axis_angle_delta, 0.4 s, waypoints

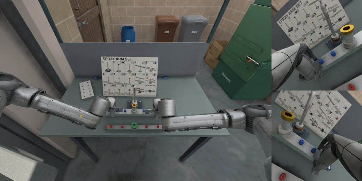R 547 -131 51, 0 0 -100, 100 -1 0, 22, tips 15 23 122, 17 74 123, 7 49 67, -11 47 60. L 552 135 61, 0 0 -100, -100 0 0, 22, tips 14 -23 134, 16 -74 135, 7 -49 68, -12 -47 60. Base. Head -1 45. Camera 139 -1 662, 71 -1 -71, -1 -100 0

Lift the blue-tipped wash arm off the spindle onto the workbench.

right position: -0.1 0.0 -3.6; rotation: 0.80 -0.59 -0.02 0.1; gripper: 0.7; thumb: 0.0 1.2 -0.2; index: 0.2 -1.2 -0.4; middle: 0.0 0.0 0.0; ring: 0.0 0.0 0.0
left position: -0.2 0.0 -3.7; rotation: -0.89 -0.38 -0.26 0.2; gripper: 0.7; thumb: -0.1 -1.8 -0.4; index: 0.2 1.8 -0.5; middle: 0.0 0.1 0.0; ring: 0.0 0.1 0.0
base: 0.0 0.0 0.0
